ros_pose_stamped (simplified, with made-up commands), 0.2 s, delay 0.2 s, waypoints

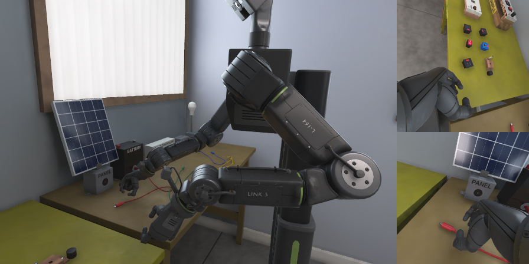R 507 47 33, 16 42 -90, 93 -36 0, 12, tips 14 22 90, 14 57 91, 5 36 63, -8 34 56, -18 33 50. L 282 322 126, 72 -55 -43, -14 -72 68, 12, tips 14 -22 90, 14 -57 92, 5 -36 63, -8 -34 55, -18 -33 50. Base. Camera 41 816 477, 23 -95 -21, -97 -24 4
right_pose: {position: {x: 0.5068, y: 0.0468, z: 0.0332}, orientation: {x: -0.803, y: -0.551, z: -0.188, w: 0.130}}
right_gripper: {position: 0.0119}
right_thumb: {thumb_x: 0.0139, thumb_y: 0.0219, thumb_z: 0.0903}
right_index: {index_x: 0.0145, index_y: 0.0567, index_z: 0.0911}
right_middle: {middle_x: 0.0050, middle_y: 0.0363, middle_z: 0.0627}
right_ring: {ring_x: -0.0085, ring_y: 0.0339, ring_z: 0.0559}
right_little: {little_x: -0.0181, little_y: 0.0328, little_z: 0.0499}
left_pose: {position: {x: 0.2823, y: 0.3216, z: 0.1263}, orientation: {x: 0.841, y: 0.085, z: 0.390, w: 0.366}}
left_gripper: {position: 0.0122}
left_thumb: {thumb_x: 0.0142, thumb_y: -0.0216, thumb_z: 0.0902}
left_index: {index_x: 0.0143, index_y: -0.0565, index_z: 0.0917}
left_middle: {middle_x: 0.0053, middle_y: -0.0364, middle_z: 0.0627}
left_ring: {ring_x: -0.0081, ring_y: -0.0339, ring_z: 0.0554}
left_little: {little_x: -0.0178, little_y: -0.0326, little_z: 0.0497}
base: {forward: 0.0000, left: 0.0000, turn_left: 0.000}

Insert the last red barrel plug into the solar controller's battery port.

right_pose: {position: {x: 0.5165, y: 0.0695, z: 0.0130}, orientation: {x: -0.799, y: -0.553, z: -0.195, w: 0.134}}
right_gripper: {position: 0.0116}
right_thumb: {thumb_x: 0.0144, thumb_y: 0.0234, thumb_z: 0.0903}
right_index: {index_x: 0.0145, index_y: 0.0557, index_z: 0.0911}
right_middle: {middle_x: 0.0050, middle_y: 0.0362, middle_z: 0.0624}
right_ring: {ring_x: -0.0086, ring_y: 0.0333, ring_z: 0.0554}
right_little: {little_x: -0.0179, little_y: 0.0328, little_z: 0.0498}
left_pose: {position: {x: 0.2822, y: 0.3212, z: 0.1265}, orientation: {x: 0.843, y: 0.085, z: 0.387, w: 0.364}}
left_gripper: {position: 0.0128}
left_thumb: {thumb_x: 0.0143, thumb_y: -0.0219, thumb_z: 0.0905}
left_index: {index_x: 0.0148, index_y: -0.0569, index_z: 0.0915}
left_middle: {middle_x: 0.0056, middle_y: -0.0364, middle_z: 0.0632}
left_ring: {ring_x: -0.0082, ring_y: -0.0342, ring_z: 0.0546}
left_little: {little_x: -0.0180, little_y: -0.0331, little_z: 0.0492}
base: {forward: 0.0001, left: 0.0007, turn_left: 0.000}
